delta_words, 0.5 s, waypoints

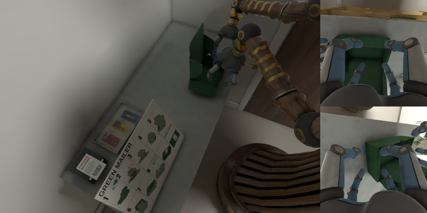R 296 902 847, -29 73 -61, -86 -48 -16, 87, tips 0 -54 179, 44 -8 176, -2 53 180, -54 0 179. L 255 839 665, -20 98 7, 34 14 -93, 94, tips 0 56 179, 56 0 179, 0 -57 179, -56 0 179. Base. Camera 972, -6 86 50, 100 7 0

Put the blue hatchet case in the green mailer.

R right 3 up 12 away 6 tipaway 1 cw 1 close 1t500500500i509508503m501501499r501500500 L right 0 open 1i500500500m500500500r500500500 B500500500
